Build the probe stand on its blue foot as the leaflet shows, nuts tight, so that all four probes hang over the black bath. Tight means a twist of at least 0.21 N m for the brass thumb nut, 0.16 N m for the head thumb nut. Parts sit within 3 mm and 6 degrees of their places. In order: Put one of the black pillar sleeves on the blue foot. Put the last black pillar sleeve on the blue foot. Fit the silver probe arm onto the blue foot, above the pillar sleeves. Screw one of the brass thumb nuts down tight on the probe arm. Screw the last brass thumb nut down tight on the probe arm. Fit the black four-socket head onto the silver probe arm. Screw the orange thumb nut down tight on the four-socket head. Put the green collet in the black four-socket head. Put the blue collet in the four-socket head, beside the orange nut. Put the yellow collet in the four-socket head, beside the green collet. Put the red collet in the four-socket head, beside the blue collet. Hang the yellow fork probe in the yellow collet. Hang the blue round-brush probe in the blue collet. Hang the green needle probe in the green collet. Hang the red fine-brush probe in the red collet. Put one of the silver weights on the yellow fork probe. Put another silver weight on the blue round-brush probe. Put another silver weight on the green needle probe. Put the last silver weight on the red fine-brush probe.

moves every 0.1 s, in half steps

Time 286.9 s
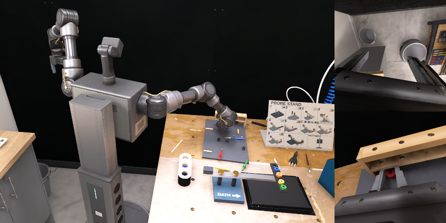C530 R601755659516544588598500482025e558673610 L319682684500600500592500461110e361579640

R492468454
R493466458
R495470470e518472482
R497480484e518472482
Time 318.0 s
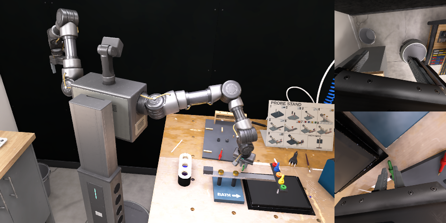C530 R613756542519594529416500554017e581647559 L319682684500600500592500461110e361579640

hold
hold
R502516506501500502500
R506530510501502502500
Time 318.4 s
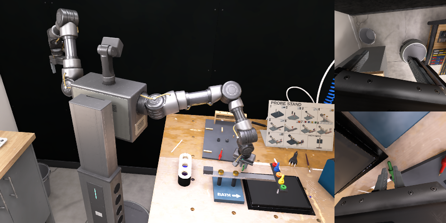C530 R613757542519594530416500554017e581647558 L319682684500600500592500461110e361579640

R509534511
R507530508
R502518506
hold
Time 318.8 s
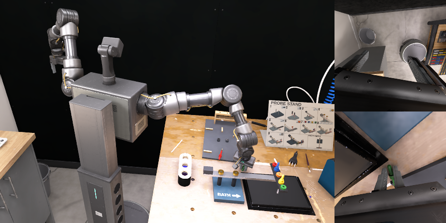C530 R615764544519594530416499555017e582651557 L319682684500600500592500461110e361579640

hold
R500498500500500500490
hold
hold
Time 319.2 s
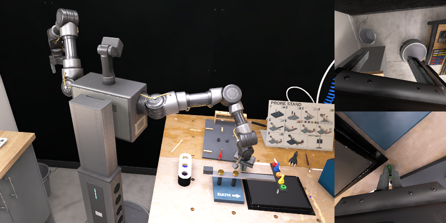C530 R615763544519594530416499555009e582651557 L319682684500600500592500461110e361579640

hold
R500498500
R500486500
R498470501
R498464501
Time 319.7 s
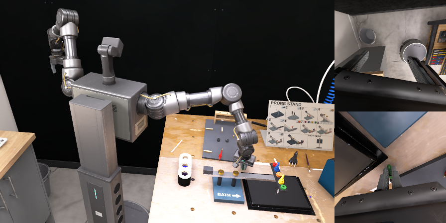C530 R615761544519594530416499555009e581649558 L319682684500600500592500461110e361579640

R500466500
R500480500
R500494500
hold
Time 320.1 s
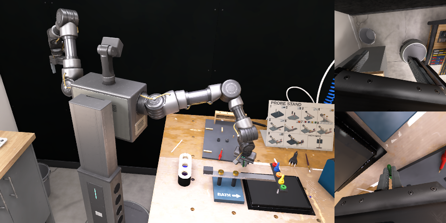C530 R614756544519594530416499555009e581646559 L319682684500600500592500461110e361579640

hold
R500480500
R499458498
R498428501
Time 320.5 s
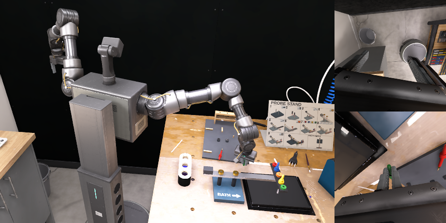C530 R615752544519594530416499555009e580643560 L319682684500600500592500461110e361579640

R500406500
R500392500
R499386498
R500384500e463414503
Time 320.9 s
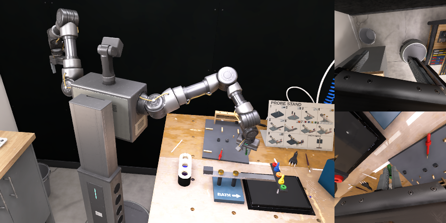C530 R614730544519594530416500555009e575629565 L319682684500600500592500461110e361579640

R500384500e459412495
R500382500e456416495
R500386497499498498500e451416489
R507408484489490491500e456434495
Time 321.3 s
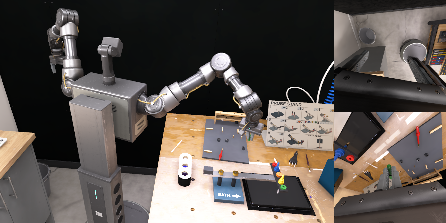C530 R614706544519594529416500554009e566611563 L319682684500600500592500461110e361579640

R515436466479482481500e471466515
R525466449467474473500
R531488441459468467500
R533498434453464467500
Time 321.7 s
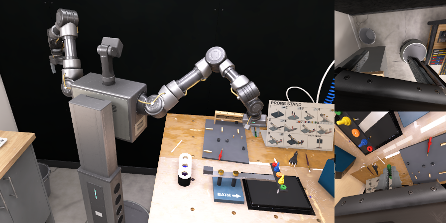C530 R619697534532594513410526536009e562608570 L319682684500600500592500461110e361579640

R533498434449464468500
R532498433446466470500
R531496431444468474500
R532494430442468476500
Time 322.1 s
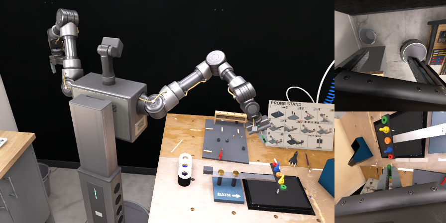C530 R626696520551585489414551497009e564617579 L319682684500600500592500461110e361579640

R532496433441470477500
R531496431438472480500
R529494433435474482500
R531492434434478485500
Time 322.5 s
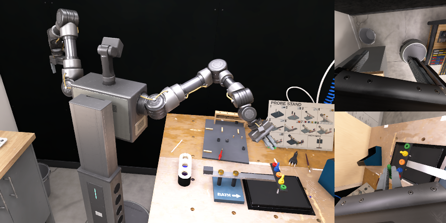C530 R632695506567567468427552456009e569631585 L319682684500600500592500461110e361579640

R529492436433480486500e522618529
R529492436434482488500e518630521
R528492434431486491500
R526494435431490493500
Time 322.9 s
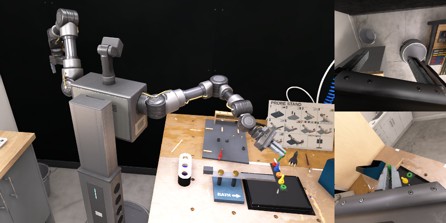C530 R638693494576544453437532429009e573657590 L319682684500600500592500461110e360579640

R523500444435492492500
R518522456449494493500
R511546470469498495500
R504554483
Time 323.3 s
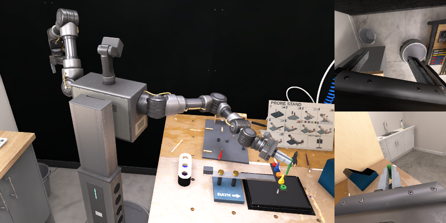C530 R643698483580519443442501419009e572681587 L319682684500600500592500461110e361579640

R500544494
R498524501
R498508501
hold
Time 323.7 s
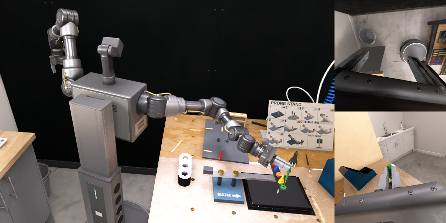C530 R643704482580518443442501419009e572686586 L319682684500600500592500461110e361579640

R500500500498500501500
hold
R500500500500500500500
R500500500
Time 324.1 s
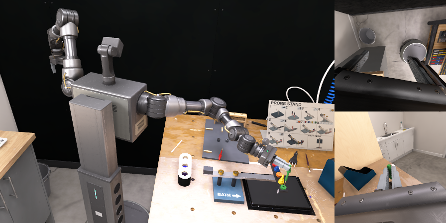C530 R643704482580518443442500419009e571686586 L319682684500600500592500461110e361579640

R500506500
R500510500
R500514500
R500514500
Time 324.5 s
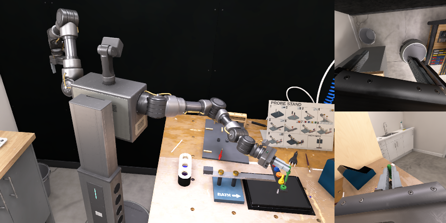C530 R643706482580518443442500419009e571687586 L319682684500600500592500461110e361579640

R500512500
R500510500
R500506500
hold
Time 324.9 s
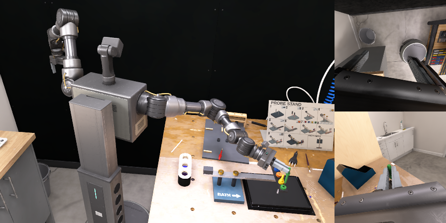C530 R643708482580518443442500419009e571688585 L319682684500600500592500461110e361579640

hold
R500514500
R500528500
R500536500
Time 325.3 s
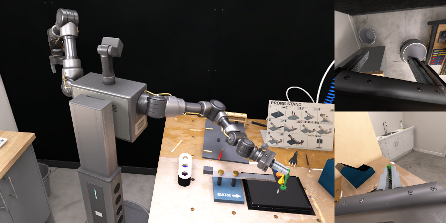C530 R643711482580518443442501419009e571690585 L319682684500600500592500461110e361579640

R500540500
R500544500
R498546501
R497544500
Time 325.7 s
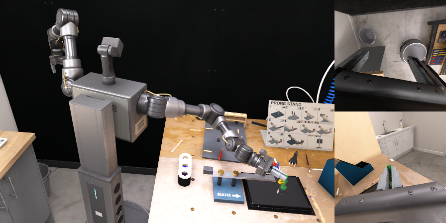C530 R643721482580518443442501419009e569695584 L319682684500600500592500461110e361579640

R500542500
R500534500
R500524500
R500514500
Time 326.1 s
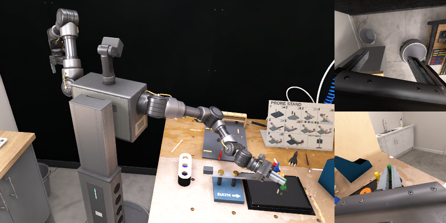C530 R643727482580518443442501419009e568700582 L319682684500600500592500461110e361579640

hold
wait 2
R499500498500500500512
hold
hold
